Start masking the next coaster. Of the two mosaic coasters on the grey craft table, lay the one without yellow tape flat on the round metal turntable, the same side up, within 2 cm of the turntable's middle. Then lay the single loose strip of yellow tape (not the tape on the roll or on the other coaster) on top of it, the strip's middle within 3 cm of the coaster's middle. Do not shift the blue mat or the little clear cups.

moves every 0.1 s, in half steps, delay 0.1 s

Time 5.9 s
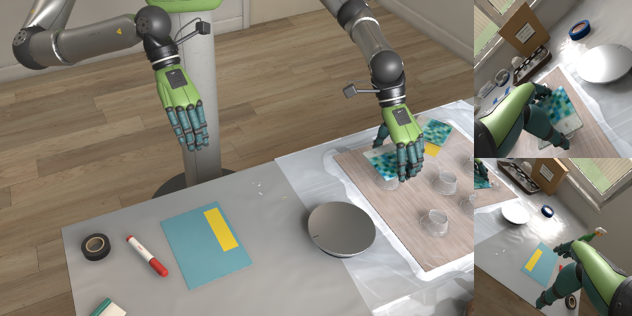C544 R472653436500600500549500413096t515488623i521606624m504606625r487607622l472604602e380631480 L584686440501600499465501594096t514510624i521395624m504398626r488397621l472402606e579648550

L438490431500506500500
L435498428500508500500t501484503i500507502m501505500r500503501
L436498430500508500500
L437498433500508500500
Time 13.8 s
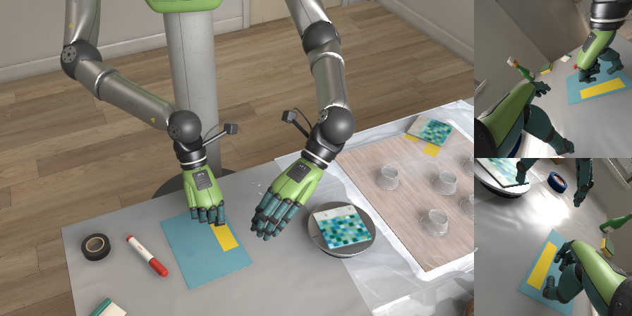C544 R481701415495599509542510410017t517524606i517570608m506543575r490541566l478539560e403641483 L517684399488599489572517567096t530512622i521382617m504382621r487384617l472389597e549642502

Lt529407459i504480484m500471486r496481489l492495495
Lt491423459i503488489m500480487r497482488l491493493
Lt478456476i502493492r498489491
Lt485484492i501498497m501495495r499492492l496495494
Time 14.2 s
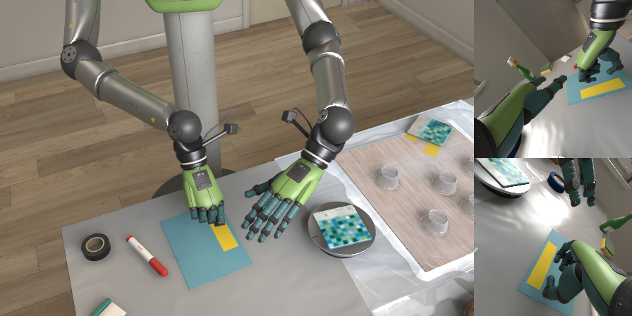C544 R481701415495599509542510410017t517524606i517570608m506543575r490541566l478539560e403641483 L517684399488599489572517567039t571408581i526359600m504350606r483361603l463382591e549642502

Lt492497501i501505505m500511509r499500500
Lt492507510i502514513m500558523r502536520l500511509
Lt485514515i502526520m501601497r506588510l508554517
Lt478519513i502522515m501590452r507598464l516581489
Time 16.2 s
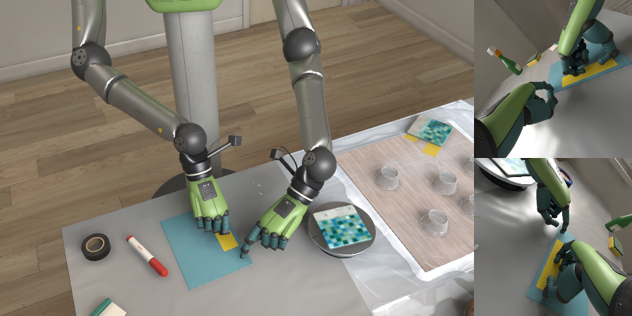C544 R483711416496600508542509410016t517524606i517568606m506543575r490541566l478539560e408644485 L512712400487599488572517567000t533422595i529390621m505460564r490462559l478463555e536644499

L500506500
Ri499504503 Li499501501
Li498501501
Ri499504504
R497510505i499504504 L500508500i498502501
R496510509i499505504 L500510500
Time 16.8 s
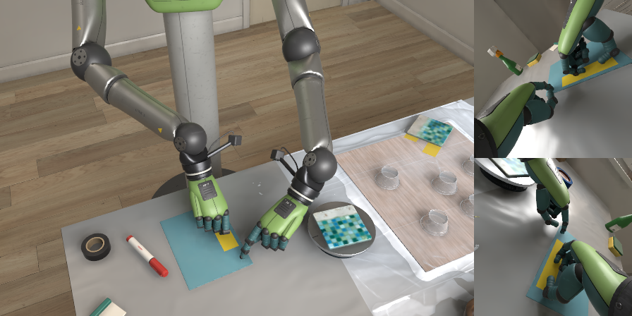C544 R484711416496600508542509410017t517524606i517568607m506543575r490541566l478539560e408644485 L512712399487598488572518567000t533422595i529389621m505460564r490462559l478463555e536644499

R494510508
R494512508
R494512508
R494512508 Li498503501
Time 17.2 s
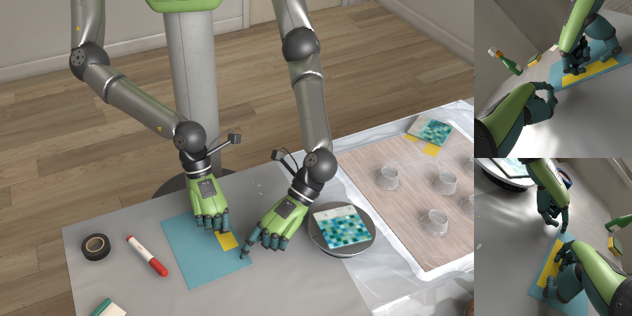C544 R483710417496600508542509410018t517524606i517571608m506543575r490541566l478539560e407644486 L512712399486598487572518567000t533422595i529389621m505460564r490462559l478463555e536644499

R494514508i500500502
R493514510
R493514510504500502500i500499501
R493514510i500497501
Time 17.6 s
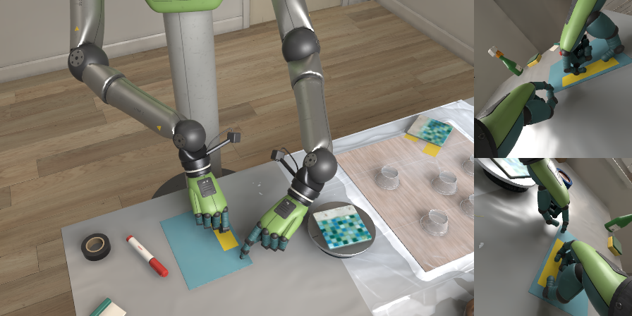C544 R483710418497600508542508410019t517524606i516573609m506543575r490541566l478539560e406645486 L511712399486598487572519567000t533422595i529390621m505460564r490462559l478463555e536644499

R493514510
R493514510i501495501
R493514510i501495500 Li497503501
R492514512i501494500
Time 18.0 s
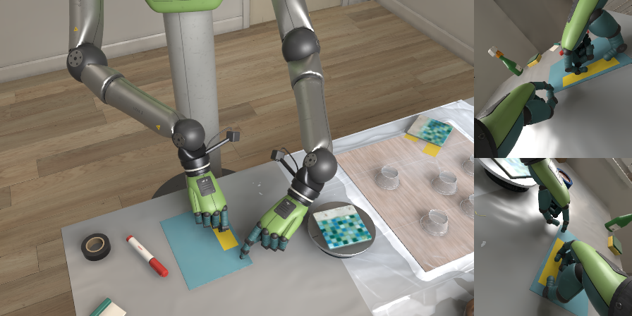C544 R483710418497600508542509410019t517524606i516573609m506543575r490541566l478539560e405645486 L511712399486598487572519567000t533422595i529390621m505460564r490462559l478463555e536644499

R492514512
R493514510i501494500
R492514512
R492514512i501493499
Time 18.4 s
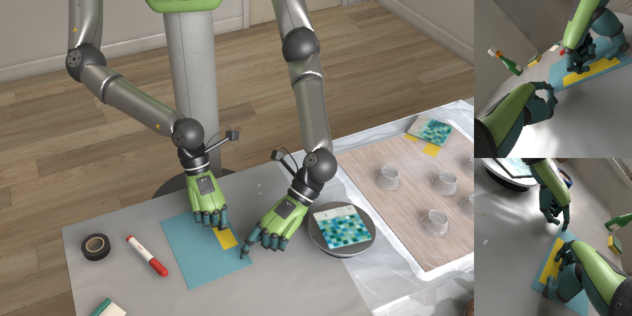C544 R482710419497600508542509410019t517524606i517572608m506543575r490541566l478539560e404645487 L511712399486598487572519567000t533422595i529390621m505460564r490462559l478463555e536644499

R492514512i501492499e491500500
R493512510
R493512510
R493512510
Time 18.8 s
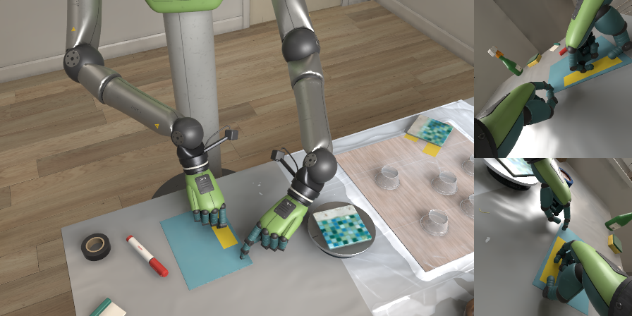C544 R482710420497600508542509410017t517524606i517569608m506543575r490541566l478539560e403645487 L511712399486598488572519567000t533422595i529390621m505460564r490462559l478463555e536644499

R493512510
R493512510
R492512512
R492512512i500496500
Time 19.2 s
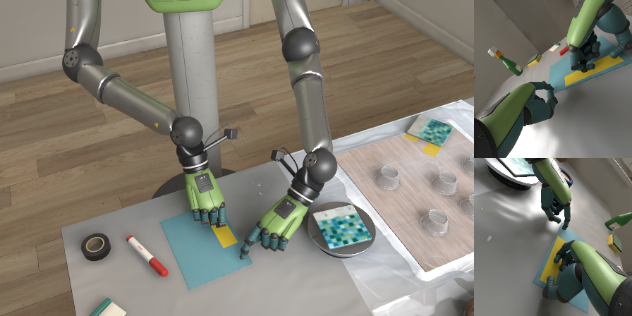C544 R481710421497600508542509410017t517524606i517569608m506543575r490541566l478539560e402646487 L511712399486598488572519567000t533422595i529390621m505460564r490462559l478463555e536644499

R493512510 Li498503502
R493512510
R493512510
R493512510 Li498502501
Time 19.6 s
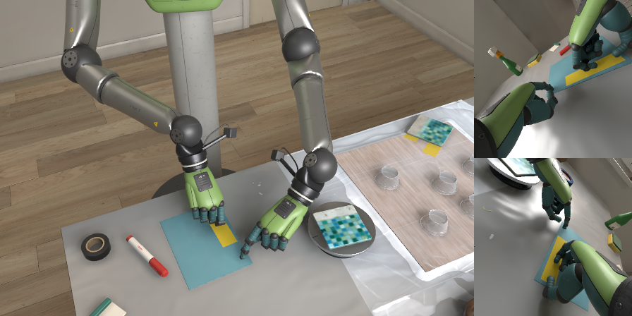C544 R481710422497600508542509410017t517524606i517569608m506543575r490541566l478539560e401646487 L511712399486598487572519567000t533422595i529390622m505460564r490462559l478463555e536644499

R493512510i500497500 Li498503501
R493512510
R493512510i500498500
R495512511 Li498502500
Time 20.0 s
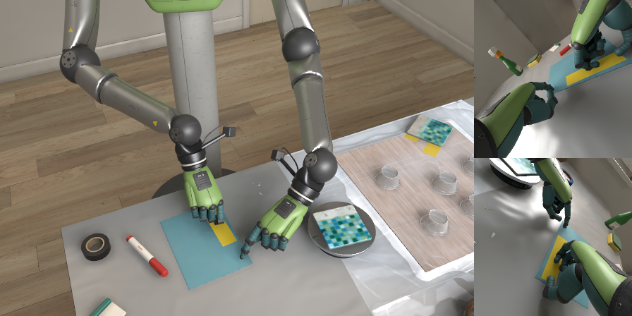C544 R480710423497600508542509410017t517524606i517569608m506543575r490541566l478539560e400646488 L511712399486598487572519567000t533422595i529390622m505460564r490462559l478463555e536644499

R495512511
R493512510
R493512510
R493512510 Li498503502
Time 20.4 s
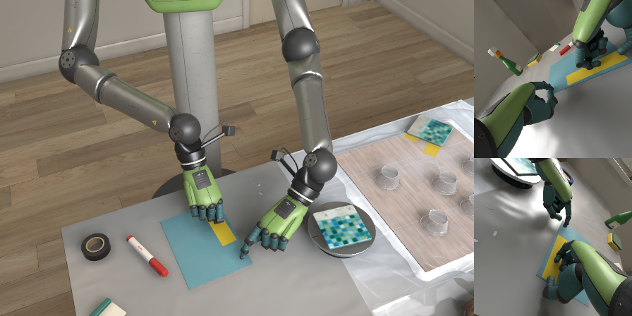C544 R480710424497600508542509410017t517524606i517569607m506543575r490541566l478539560e399647488 L511712399486598488572519567000t533422595i529390621m505460564r490462559l478463555e536644499

R493512510 Li498504502
R493512510
R495512511
R494512513
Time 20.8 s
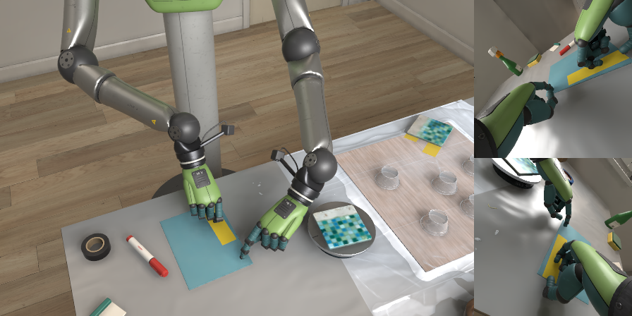C544 R479710425497600508542509410017t517524606i517570607m506543575r490541566l478539560e398647488 L511712399486598487572519567000t533422595i529390621m505460564r490462559l478463555e536644499

hold
R493512510
R492512512
hold
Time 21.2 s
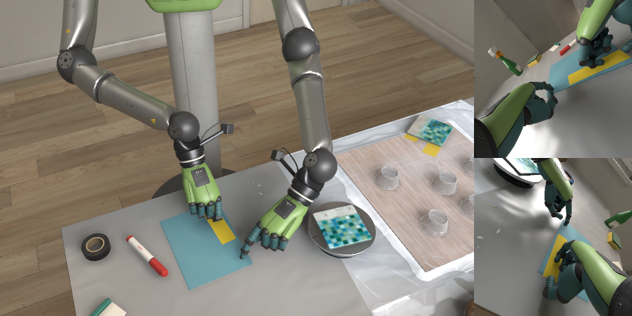C544 R479710426497600508542509410018t517524606i517571608m506543575r490541566l478539560e397647489 L511712399486598487572519567000t533422595i529390621m505460564r490462559l478463555e536644499

R495512511 Li497503501
R495512511i500495500
hold
hold
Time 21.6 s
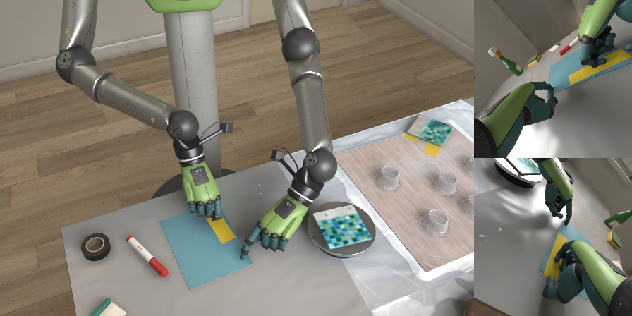C544 R479710427497600508542509409018t517524606i517571608m506543575r490541566l478539560e397648489 L511712399486598487572519567000t533422595i529390621m505460564r490462559l478463555e536644499

R494512508
R493512510
R495512511
R495512511
